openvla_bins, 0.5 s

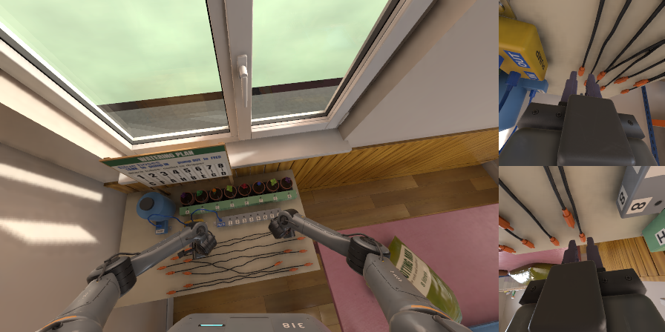R 240 332 912, 54 24 81, -19 -90 40, 20. L -295 431 868, -53 44 72, 21 89 -40, 20. Base. Head 0 66. Camera 1018, 0 -41 -91

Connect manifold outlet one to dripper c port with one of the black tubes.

141 130 136 133 148 118 56 116 134 134 123 109 138 54 128 128 128 128 128
